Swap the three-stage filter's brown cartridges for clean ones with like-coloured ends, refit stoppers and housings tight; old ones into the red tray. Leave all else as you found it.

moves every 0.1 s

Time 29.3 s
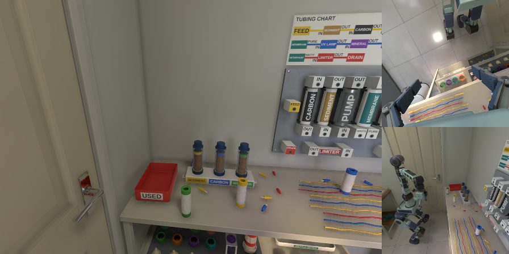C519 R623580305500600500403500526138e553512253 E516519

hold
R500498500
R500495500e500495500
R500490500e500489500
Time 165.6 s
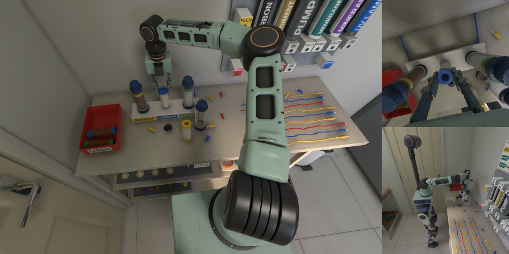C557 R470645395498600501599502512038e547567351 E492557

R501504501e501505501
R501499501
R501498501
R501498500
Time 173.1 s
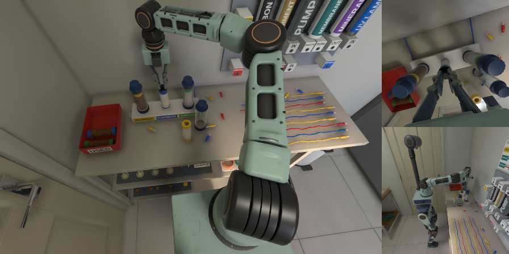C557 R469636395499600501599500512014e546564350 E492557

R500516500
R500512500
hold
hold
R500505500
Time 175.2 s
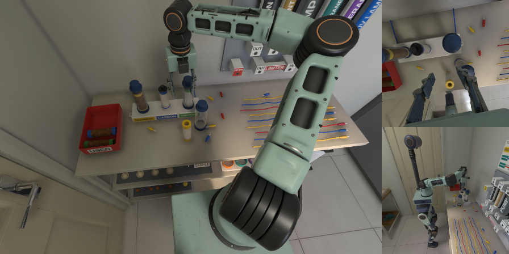C557 R493627377499600502597500523065e574556338 E492557

R551509489498495500500e541507476
R547514488499495500500e537509476
R533513490499496499500e526507482
R516507495
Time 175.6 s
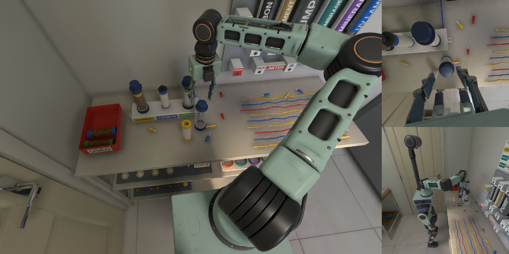C557 R513632372499600501595501530065e589559328 E492557

R503502499
hold
hold
R500509500
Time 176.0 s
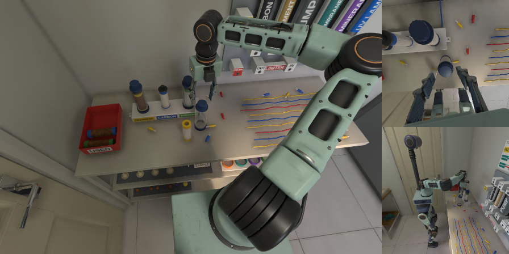C557 R513633372500600500595500530065e590559327 E492557

R499517500500500500487
R499517500
R500511499
R500505500
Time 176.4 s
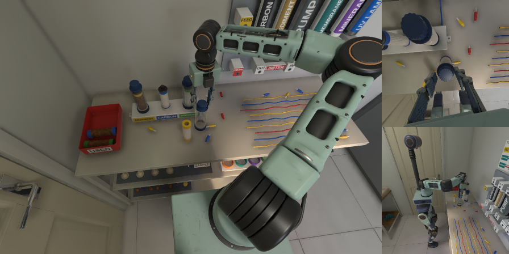C557 R513639372500600500595500530052e590562328 E492557

hold
R500500500
R500500500500500500460
R500500500500500500460
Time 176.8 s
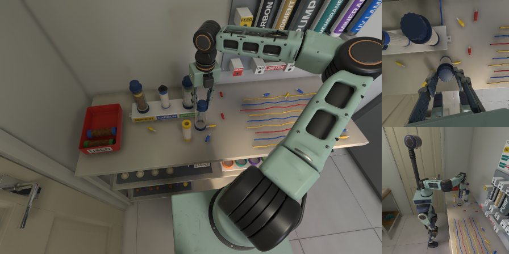C557 R513639372500600500595500530041e590562328 E492557

R500500500500500500460
R500500500500500500490
R500500500500500500490
R500500500500500500490
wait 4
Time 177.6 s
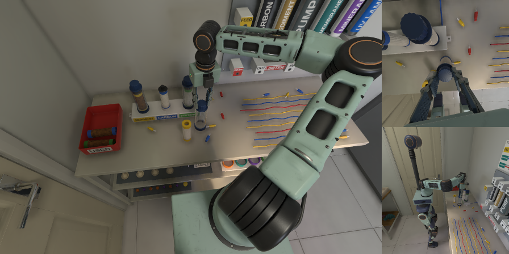C557 R513639372500600500595500530038e590562328 E492557

R495480501500497500500e496494501
R489460503500495500500e491486502
R484451504500493500500e485481505
R480454505500492500500e481481507
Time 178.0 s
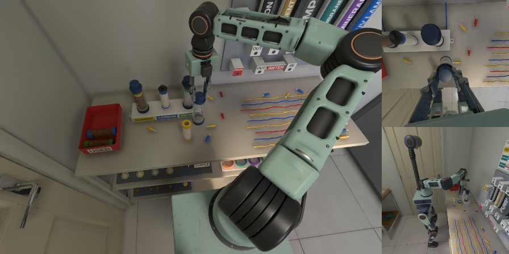C557 R510628373500600500594500534038e587557329 E492557

R478455506500491500500e478481508
R477457506500491500500e476483509
R475458507500492500500e474484509
R473459509501492500500e470484510
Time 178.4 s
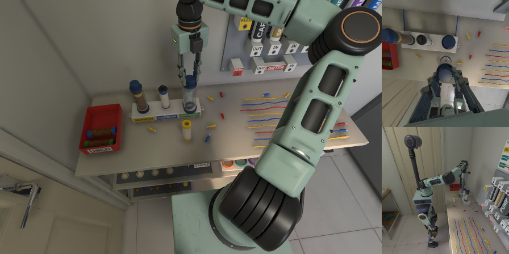C557 R501609375500600500588500547038e576549333 E492557

R471461510501491500500e467485510
R469464512500492500500e463487511
R466469516500492500500e458491512
R464476521501492500500e455494513
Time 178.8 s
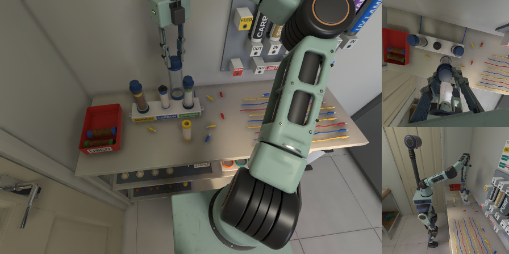C557 R485590381500600499581501559038e559544338 E492557

R464488526501492500500e453500513
R466500529501492500500e454506513
R474515526501493500500e468512511
R485523518501495500500e484514509
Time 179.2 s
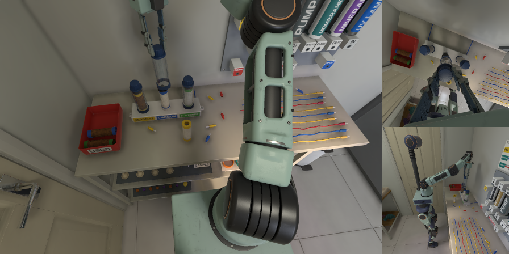C557 R471589392500600499573500568038e540546344 E492557

R495517509
hold
hold
R500500500
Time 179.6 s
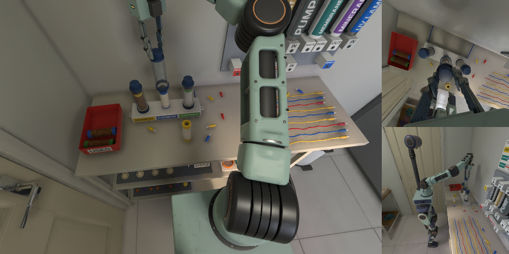C557 R470594394500600500572500569038e539548345 E492557

R500502501
R501508501
R501516500
R501527500
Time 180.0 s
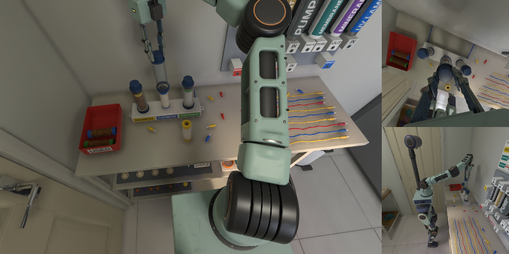C557 R470597395500600500572500569038e540550346 E492557

R500536500
R500540501e510520506
R500540500e508521507
R500539500e508519505
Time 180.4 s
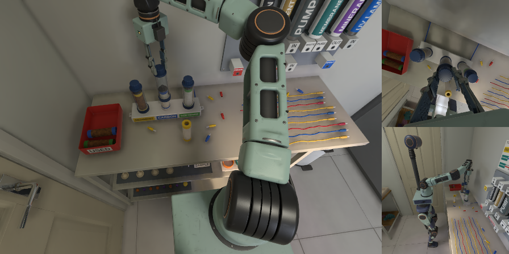C557 R470614395500600500572500569038e544557348 E492557

R500535500e507517504
R500526500
R500516500
R500508499
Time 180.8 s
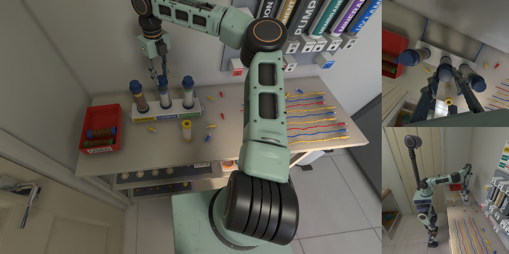C557 R470626395500600500572500569038e546563350 E492557

hold
hold
hold
R500504500500523500500
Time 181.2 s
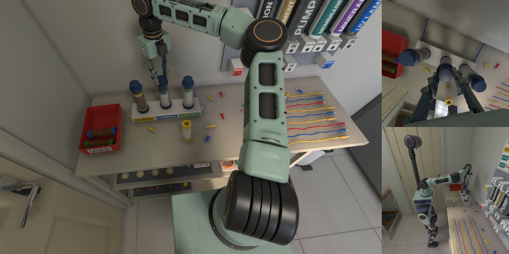C557 R470626395500600500572500569038e546563350 E492557

R500505500500546500500e500495499
R500504500500555500500e500495499
R500501501500556499500e498492498
R500501501500555499500
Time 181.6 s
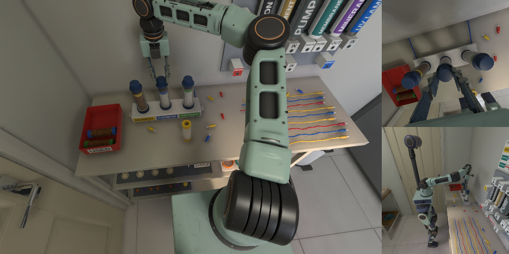C557 R470627395499600500600501501038e546560349 E492557

R500501501500556499500e497490497
R500501501500556499500
R500501501499555499500e496491497
R500501501499555499500
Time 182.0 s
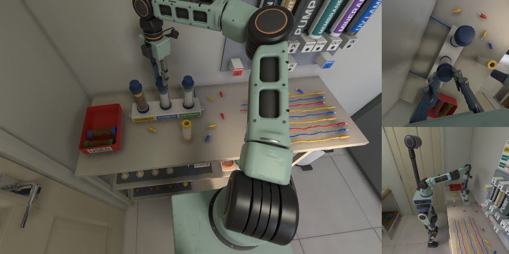C557 R470627395499600501575502434038e546555348 E492557

R500501501499556499500e494490497
R500501501499555499500
R500501501498555499500e492490497
R500501501498556499500
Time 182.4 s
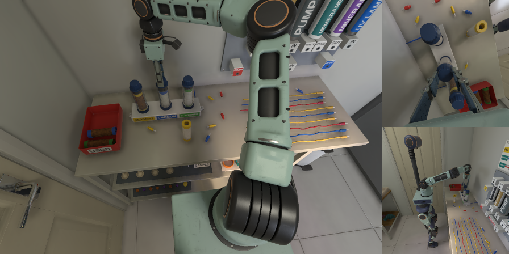C557 R470627395499600502502502400038e544550346 E492557

R500501501498556499500e493492497
R500501501498556500500
R501501501499556500500e494491496
R500501501499555500500
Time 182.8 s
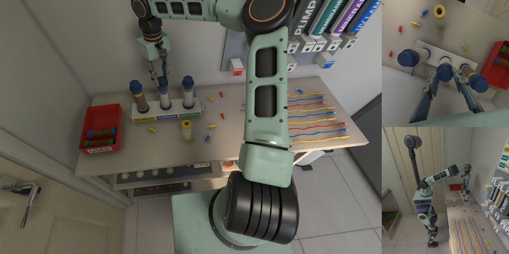C557 R470627395500600501427501432038e541545344 E492557

R500501501499556501500
R501501501500556501500e495489495
R500501501500555500500
R500501501500555500500e493490494
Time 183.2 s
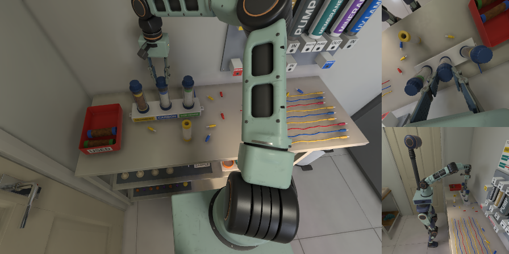C557 R470627395500600500402500518038e537540341 E492557

R501501501500556500500
R500501501500556500500e492489493
R500501501501556500500
R500501501501555499500e490489493
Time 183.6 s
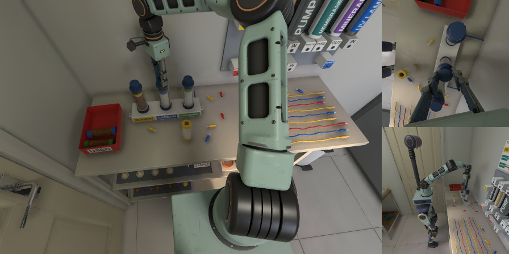C557 R470627395499600500448500586038e534535338 E492557

R500501501500555499500
R500501501500556499500
R500501501500552499500e489492494
R500501501500532499500
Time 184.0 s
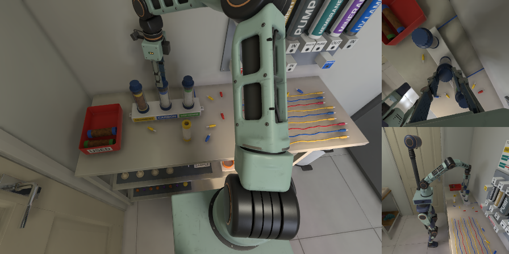C557 R470627395500600500527500596038e529531335 E492557

R500501502500511500500
R500501502500502500500
hold
R500501501500500500511
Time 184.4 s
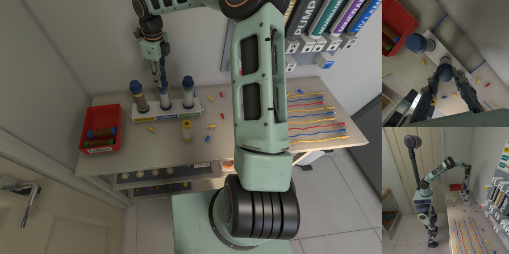C557 R470628395500600500537500593038e529531335 E492557

R500501501500501500500
R500500501500498500500
R500499500500478500500
R500499500500457500500
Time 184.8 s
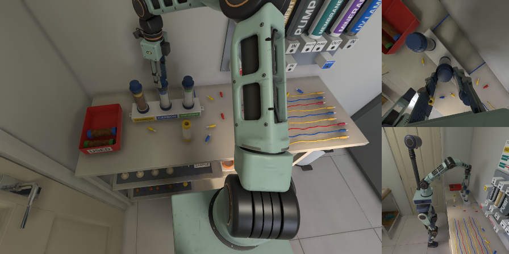C557 R470628395500600500525500597049e529531335 E492557

R500500500500447500500e512510507
R500500500500445500500
R500500500500444500500e512512508
R499500499500444500500
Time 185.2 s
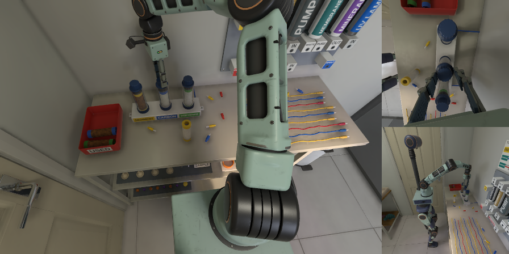C557 R470627395500600501447500585049e534536338 E492557

R500501500500444500500
R500501500500445500500e510512507
R500500500500445501500
R500500500499444500500e509514507
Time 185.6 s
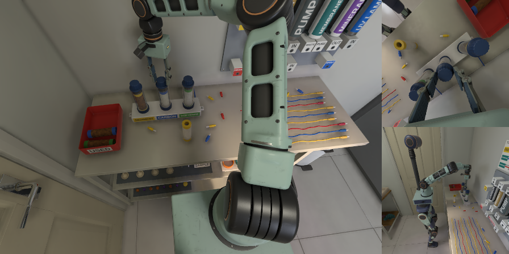C557 R470627395500600501401499517049e538540341 E492557

R500500500500445500500
R500501500500444500500e507513506
R500500499500444500500
R500500500500445500500e506513506
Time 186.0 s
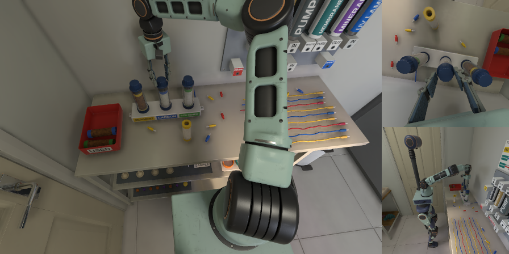C557 R470627395500600501422500438050e541546344 E492557

R500500500500445500500
R500501500500445500500e504513506
R500500500500444500500
R500500500500445500500e504512505
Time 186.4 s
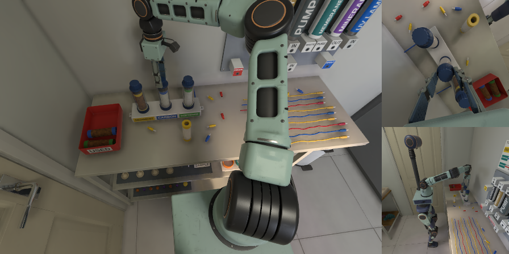C557 R470627395500600500493500400050e543551346 E492557

R500500500500445500500
R500501500500445500500e503511504
R500501500500445500500
R499500500500444500500e502511503
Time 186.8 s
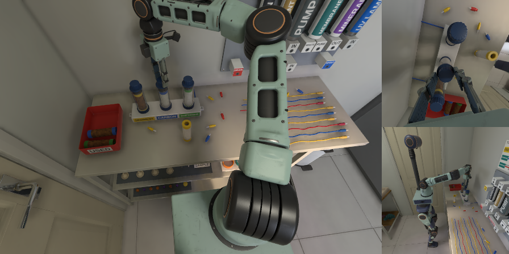C557 R470628395500600500569500427049e545556348 E492557

R500500500500444500500
R500500500500444500500e503509502
R500500500500444501500
R499501500500448501460e502510503
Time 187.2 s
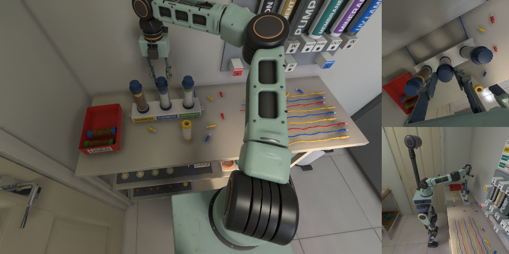C557 R470627395500600500600500503049e546560349 E492557

R500500500500466500460
R500500499500489500460
R500500500500519500461
R500500500500544500500e499494498
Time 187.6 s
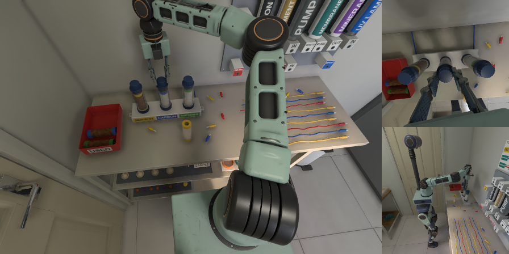C557 R470628395500600500598500521039e546561349 E492557

R500500500500555499500
R500500500500555499500e497492498
R500500500500556499500
R500500500500556499500e497490497
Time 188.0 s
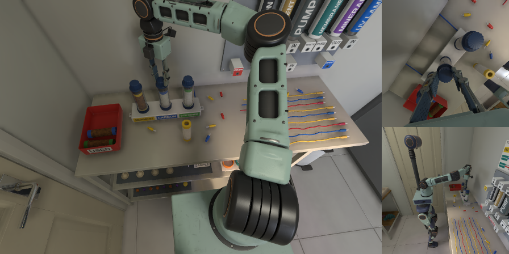C557 R470628395499600501587501451038e546557348 E492557

R500500500500556499500
R499500500499555499500e495491497
R499500501499555499500
R499500501499555500500e494490497
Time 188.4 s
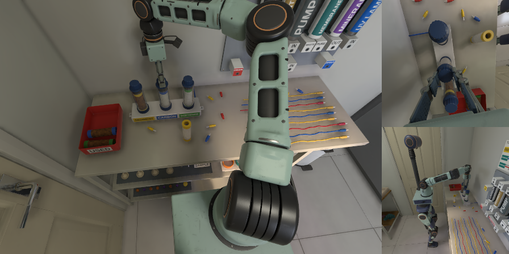C557 R470628395500600501512501401038e544552347 E492557

R499500501499556500500
R499500501499556500500e494490496
R499500501499556500500
R499500502499555500500e494491496
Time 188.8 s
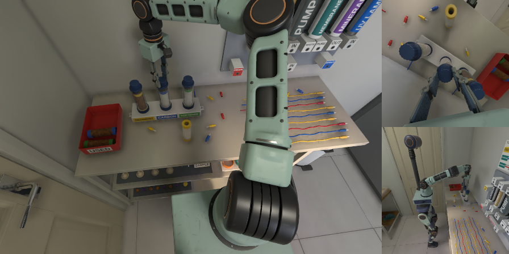C557 R470628395500600501434501425038e542547344 E492557

R500500502500555500500
R500500502500556501500e495489495
R500500502500556500500
R500500502500556500500e494489494
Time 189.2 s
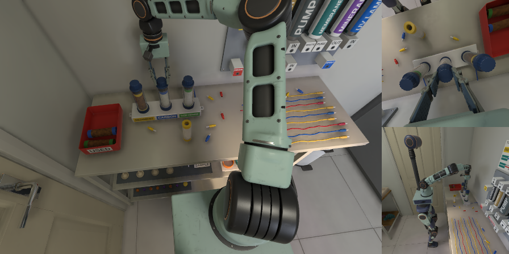C557 R470628395500600500401500488038e539542342 E492557

R500500502501556500500
R501500502501555500500e493488493
R501500502501556500500
R501500502501556499500e491489493
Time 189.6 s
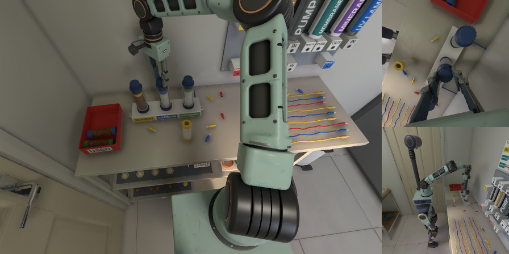C557 R470628394499600500431500573038e535537339 E492557

R501500502500556499500
R501500502500555499500
R501500502500555499500e488490493
R501499502500552499500
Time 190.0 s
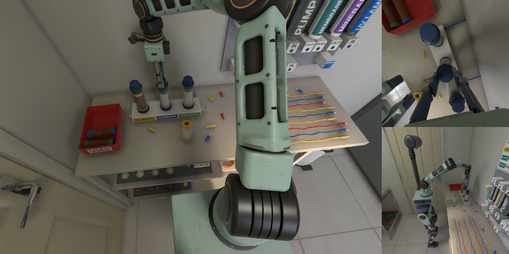C557 R469628395499600500508500600038e531533336 E492557

R502499501500532499500
R501499501500512499500
hold
hold
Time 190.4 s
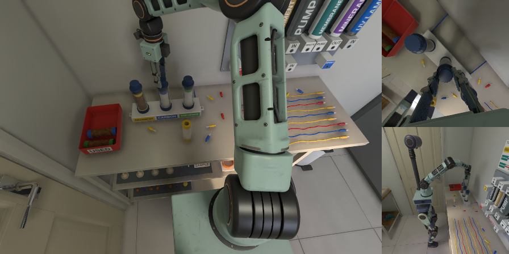C557 R469629395499600501537500593038e529531335 E492557

R502500501500501500511
R502500501500499500500
R501500501500479499500e505506505
R500501500500457499500
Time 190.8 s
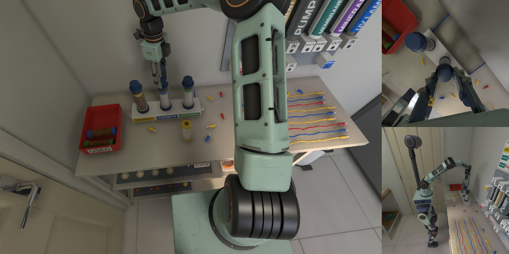C557 R470628395500600501525499597049e530532336 E492557

R500501500500447500500
R500500499500444500500e512512508
R500500500500444500500
R500501500499444500500
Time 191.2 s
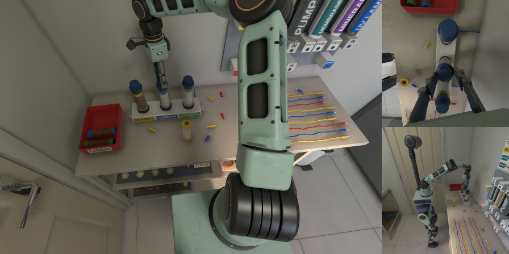C557 R470628395500600501456499590049e534536339 E492557

R500500500499445500500e510513508
R500500500500445500500
R500500500500445501500
R499500499500445501500e508511506
